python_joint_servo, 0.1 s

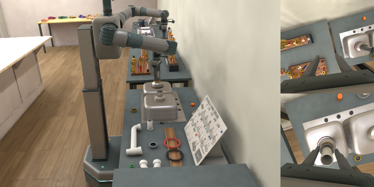R joints 75 -8 -107 96 -107 77 -49, 411 170 199, 0 0 -100, -40 -91 0, 67. L joints 117 75 -119 109 95 -85 -155, 505 500 427, 0 0 -100, -11 -99 0, 67. Torso joints 849. Base. Camera 278 -1848 984, -1 91 -42, 100 -1 -4
right.servo_j([1.310, -0.132, -1.875, 1.668, -1.867, 1.340, -0.851])
right.gripper.move(0.067)
left.servo_j([2.050, 1.315, -2.084, 1.905, 1.665, -1.488, -2.697])
left.gripper.move(0.067)
torso.move(0.849)
base.move(0.000, 0.000, 0.000)

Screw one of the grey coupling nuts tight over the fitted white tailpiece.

right.servo_j([1.311, -0.133, -1.875, 1.667, -1.865, 1.339, -0.864])
